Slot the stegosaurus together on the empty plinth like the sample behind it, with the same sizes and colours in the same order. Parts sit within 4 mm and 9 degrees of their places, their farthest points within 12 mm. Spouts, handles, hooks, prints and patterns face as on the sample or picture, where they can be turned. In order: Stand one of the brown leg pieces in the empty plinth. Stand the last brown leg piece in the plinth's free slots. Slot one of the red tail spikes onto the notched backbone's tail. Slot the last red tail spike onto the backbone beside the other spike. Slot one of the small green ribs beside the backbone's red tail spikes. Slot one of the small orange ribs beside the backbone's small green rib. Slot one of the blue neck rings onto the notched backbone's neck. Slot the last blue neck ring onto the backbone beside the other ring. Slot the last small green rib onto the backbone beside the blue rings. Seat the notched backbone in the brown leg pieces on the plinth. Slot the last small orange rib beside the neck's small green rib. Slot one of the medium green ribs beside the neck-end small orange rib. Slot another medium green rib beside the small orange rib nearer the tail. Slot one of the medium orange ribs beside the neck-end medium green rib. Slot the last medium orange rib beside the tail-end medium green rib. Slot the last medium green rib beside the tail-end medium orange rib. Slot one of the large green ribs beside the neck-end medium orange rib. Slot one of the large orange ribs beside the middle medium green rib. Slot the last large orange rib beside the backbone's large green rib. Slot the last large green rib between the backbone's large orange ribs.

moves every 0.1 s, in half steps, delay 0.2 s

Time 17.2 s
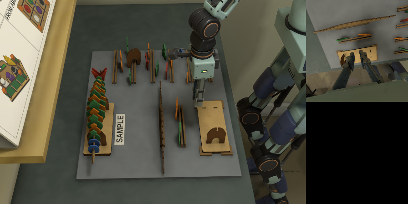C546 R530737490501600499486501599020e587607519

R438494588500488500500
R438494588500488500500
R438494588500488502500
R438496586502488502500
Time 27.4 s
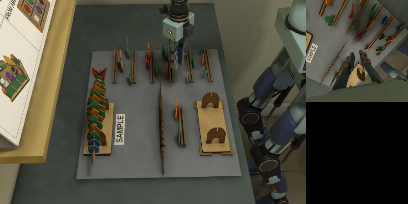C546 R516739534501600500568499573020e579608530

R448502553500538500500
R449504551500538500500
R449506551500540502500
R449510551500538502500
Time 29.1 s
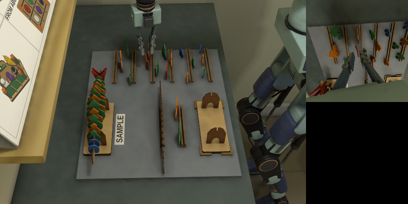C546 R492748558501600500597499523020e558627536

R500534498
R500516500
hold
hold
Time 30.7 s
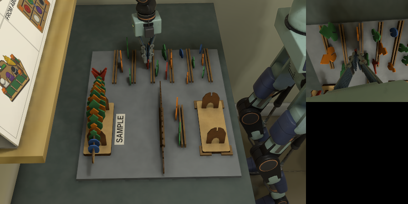C546 R492754557500600500597500523003e556629536

R508438429500476500500
R510456408502470498500
R510472398502466498500
R511480394500466500500
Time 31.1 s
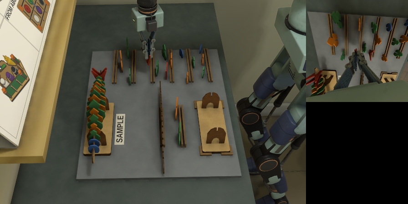C546 R494742543500600500592500540003e564621529

R511486394498466500500
R511490394498466500500
R511492394500466498500
R511492394500466500500
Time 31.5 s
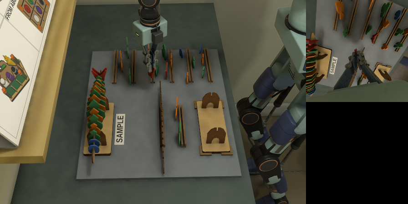C546 R496738520500600500578500562003e569620521

R511492394500466500500
R511492394498466500500
R511492394498466500500
R513492391498464500500
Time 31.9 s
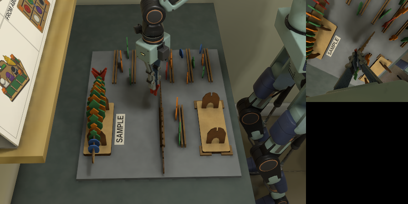C546 R499736496500600501559499580003e572622513

R511492394500464500500
R511492394500466500500
R513494393500466500500
R513498391498466500500
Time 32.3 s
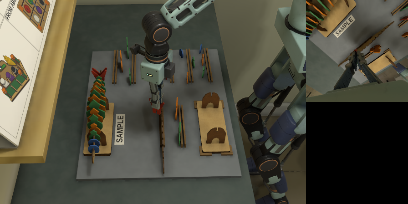C546 R501735473500600501536499593003e573627505

R511506394498466500500
R512516396498466500500
R510534408498470500500
R508548427498476500500
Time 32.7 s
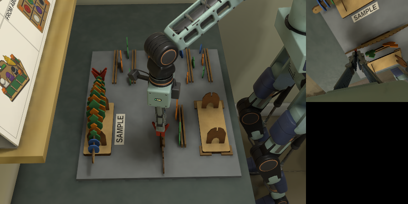C546 R504736450500600501511499599003e572638497

R504548458498486500500
R501536485
R500518498500500500500
R498506500500500500500
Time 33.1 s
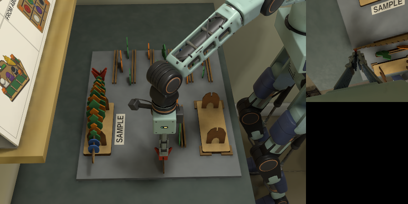C546 R505745439500600500499500600003e570649492

hold
hold
R501488504
R500476512
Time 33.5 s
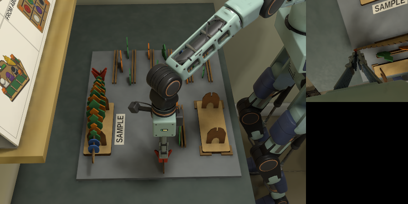C546 R505746439500600500499500600003e570649492

R500466539
R497464566
R497470588e513430536
R499480596
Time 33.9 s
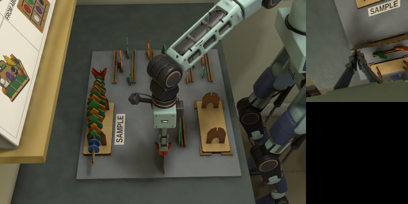C546 R505740447500600500499500600003e571639496

R497488598
R496492601
R498496602
R500498600
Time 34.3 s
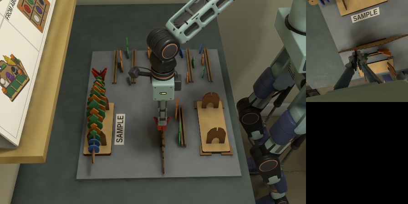C546 R504737469500600500499500600003e573626506

R498498600
R496500601
R498500602
R499502598502500500500
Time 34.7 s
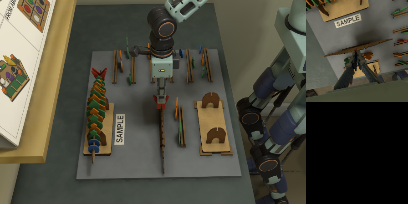C546 R504736491500600500498500600003e573619516

R498508600
R497514598
R497526588
R499534574
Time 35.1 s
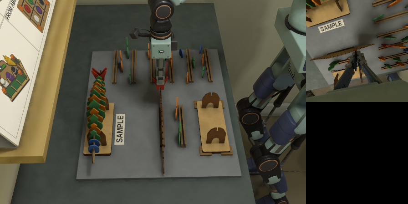C546 R504738513500600500498500600003e572615526

R499536545
R499530516
R500518502
hold
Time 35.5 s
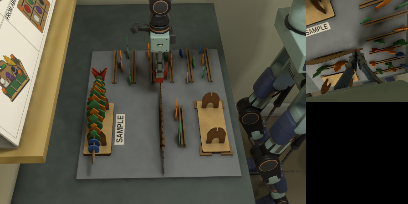C546 R503745523501600500498500600003e568617530

hold
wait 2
R504500497500498500500
R505502497
hold
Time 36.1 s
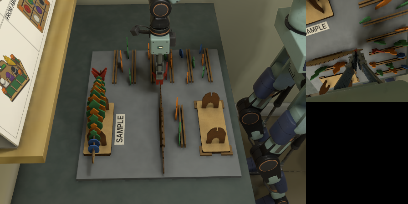C546 R503746523501600501498499600003e568617530

hold
hold
R500502500
R500504500
R500506498
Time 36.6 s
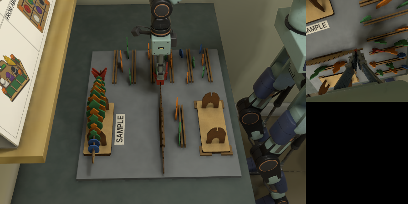C546 R504746523500600501497499600003e568617529

R500508500
R500508500
R502508500
R502506500
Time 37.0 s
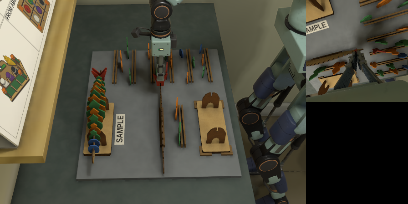C546 R504748523500600501497499600003e568618529

hold
hold
R500502500
hold
hold
